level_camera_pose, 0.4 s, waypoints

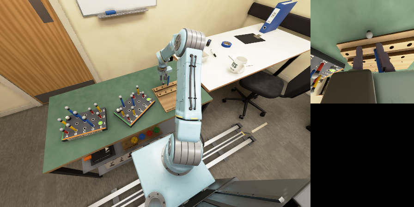R 51 623 689, 0 100 0, 90 0 43, 30. Camera 698, 0 81 58, 100 0 0
R513656422500600500590500543030

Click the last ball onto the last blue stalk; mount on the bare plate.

R515661425500600501590500543030
